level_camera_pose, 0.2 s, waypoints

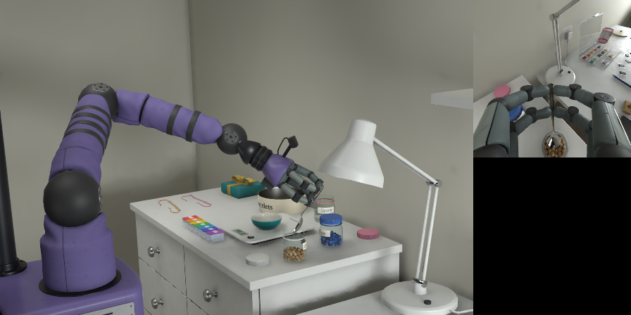R 179 445 1580, 81 55 -21, -24 -2 -97, 4, tips 19 -11 130, 18 9 130, -18 9 130, -18 -9 130. Camera 1426, -1 21 98, 100 4 0
R545611645581555479476498403004t500500500i500500500m500500500r500500500

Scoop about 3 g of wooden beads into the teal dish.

R543616646587543476474498403000t500503499i500494497m500496498r500502499
